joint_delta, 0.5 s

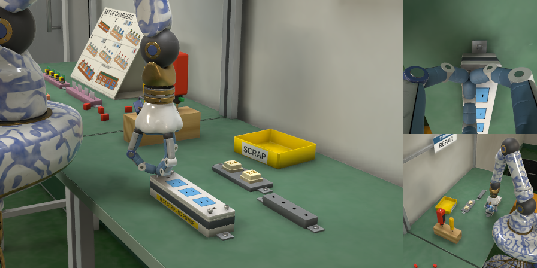R joints 49 28 -8 141 19 12 -20, 220 -241 48, 0 1 -100, 58 -82 -1, 3, tips 0 -11 132, 7 5 133, -8 4 133. Torso joints 589. Base. Camera -674 -937 467, 80 53 -28, 56 -83 3

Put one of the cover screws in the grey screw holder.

R466462453461470581524498t500506496i493495495m508496494 B500500500
